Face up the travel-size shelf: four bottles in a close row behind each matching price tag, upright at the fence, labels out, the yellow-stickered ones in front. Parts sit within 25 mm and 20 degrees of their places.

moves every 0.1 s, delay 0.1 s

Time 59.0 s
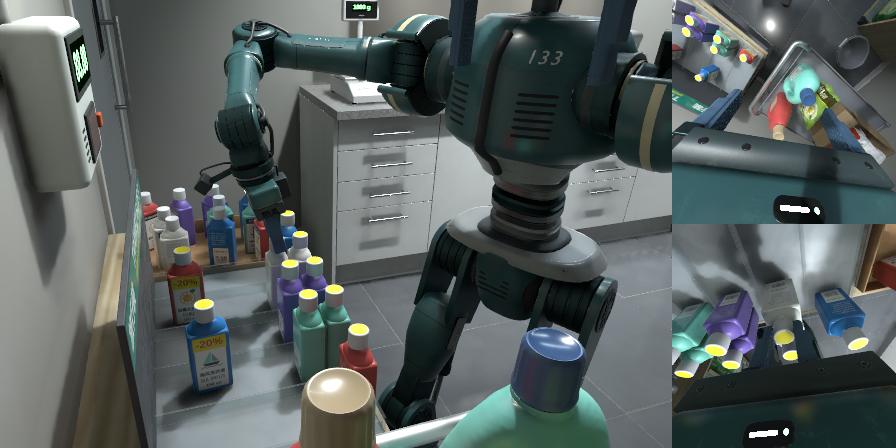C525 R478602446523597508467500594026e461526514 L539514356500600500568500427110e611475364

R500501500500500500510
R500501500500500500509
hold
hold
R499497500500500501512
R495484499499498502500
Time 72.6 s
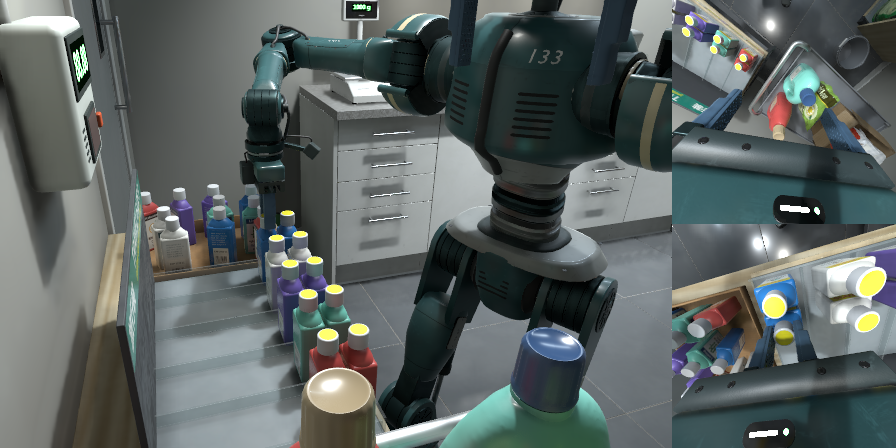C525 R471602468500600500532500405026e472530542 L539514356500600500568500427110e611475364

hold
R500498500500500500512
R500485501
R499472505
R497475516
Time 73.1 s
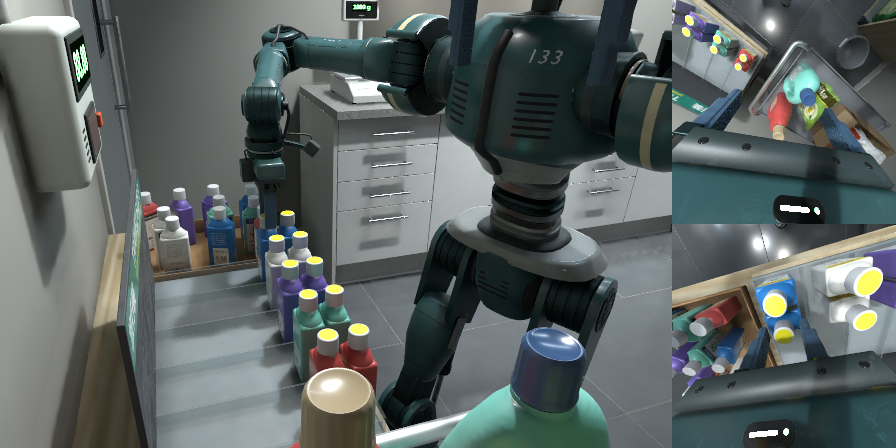C525 R471599469500600500532500405046e472530543 L538514356500600500568499427110e611475364

R495486528
R492496541
R490504549
R490511549e540516533
R492516543
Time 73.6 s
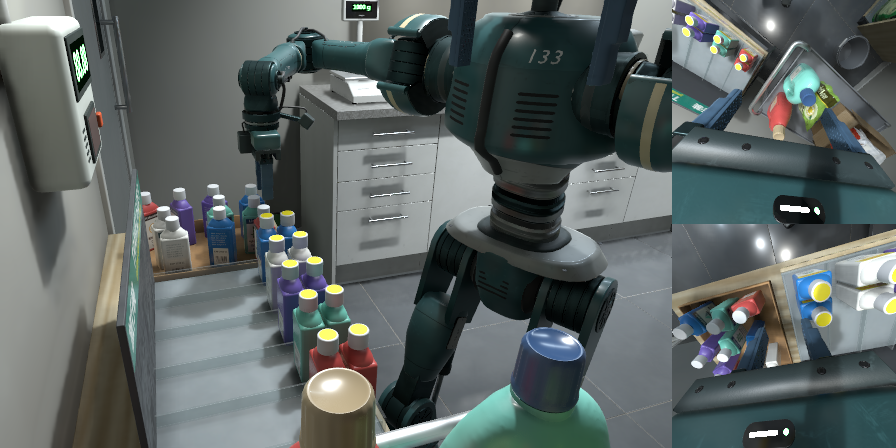C525 R467593486500600499532499405047e486534559 L538514356500600500568500427110e611475364

R494515530
R496511521
R497507514
R498505510
R499503506
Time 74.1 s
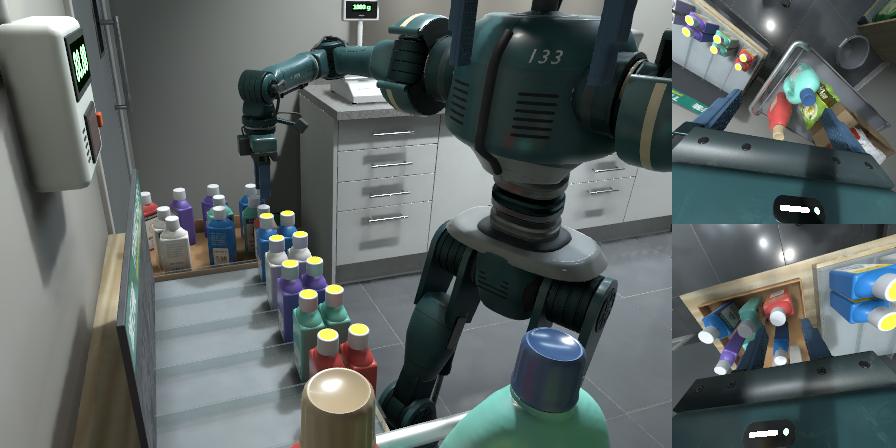C525 R463599501500600499532500405047e499538568 L539514356500600500568500427110e611475364

hold
hold
hold
R500517499
R500532500500500500492
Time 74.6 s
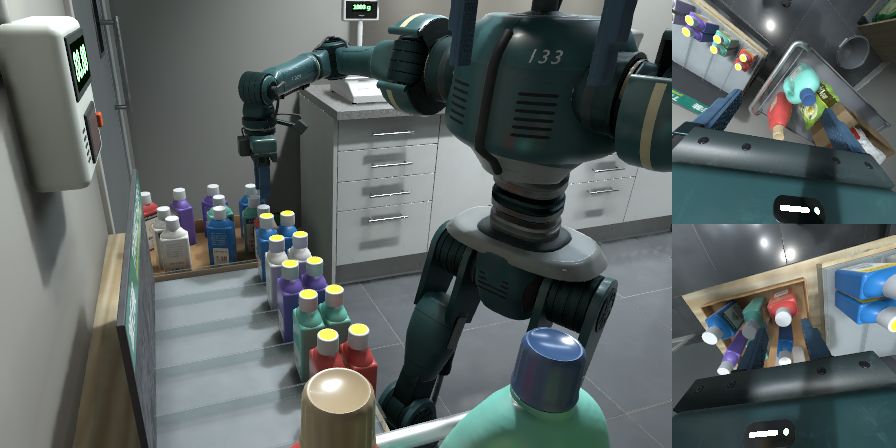C525 R463601503499600500532500405047e500538569 L539514356500600500568500427110e611475364

R499530501
R500520500
R500510499
hold
hold
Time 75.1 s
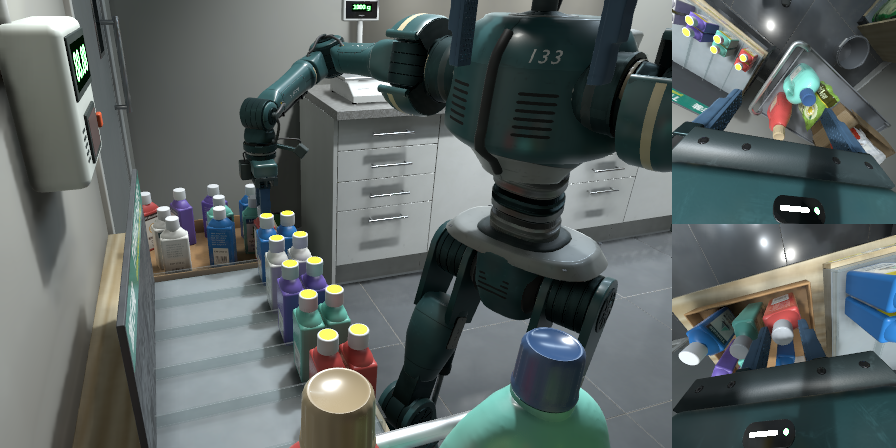C525 R463612503500600500532500405039e497537567 L539514356500600500568500427110e611475364

R500500500500500500478
hold
hold
hold
hold
hold
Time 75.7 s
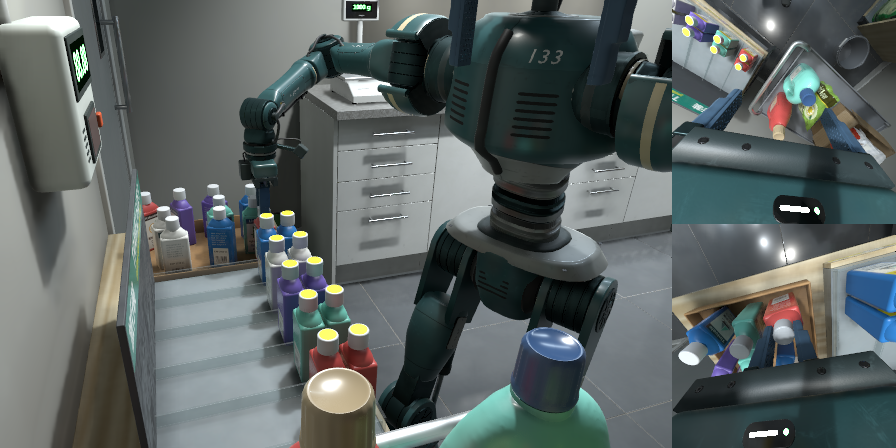C525 R463612503500600500532500405026e497537567 L539514356500600500568499427110e611475364

R500496500e503503502
R500476500e507507503
R501458500
R501469500
R500489500
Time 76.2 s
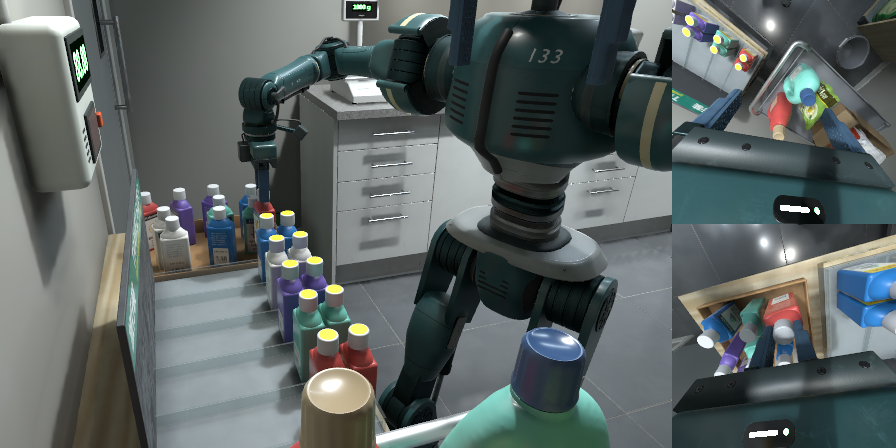C525 R463603503500600500532500405026e500538568 L538514356500600500568499427110e611475364

hold
R500500500
R501496500500502500500
R500479500500511500500
R499461498500521500500
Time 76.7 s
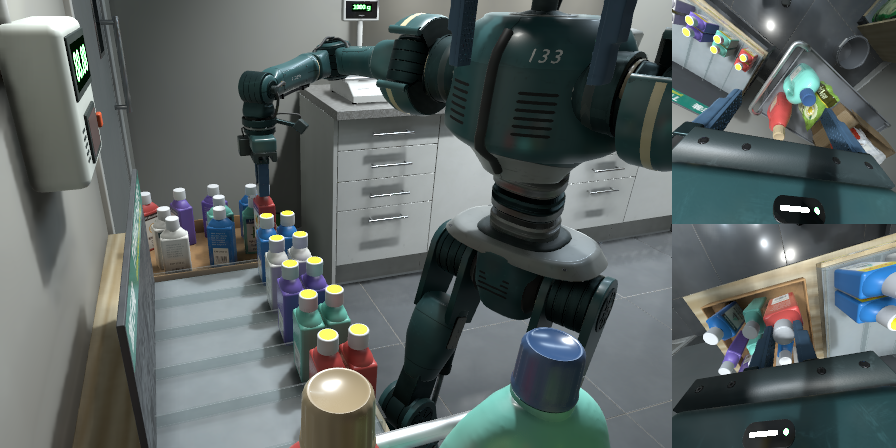C525 R463598503500600500529500404026e500538569 L539514356500600500568499427110e611475364

R498452490500530500500
R496451480500537500500
R493455467500539500500
R491461455500540500500
R492467448500540500500
